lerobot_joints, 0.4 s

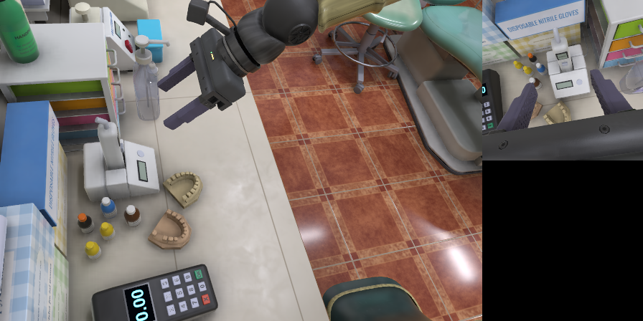R joints -23 71 62 81 113 -20 3, 398 632 1022, -3 73 -69, 100 5 0, 70. Torso joints 760. Camera 17 660 1456, 50 -23 -83, -19 -97 15
{"j1.pos": -22.8, "j2.pos": 70.7, "j3.pos": 61.7, "j4.pos": 80.9, "j5.pos": 113.4, "j6.pos": -20.4, "j7.pos": 2.6, "grip.pos": 63, "t1.pos": 760.3}

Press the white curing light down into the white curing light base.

{"done": true}
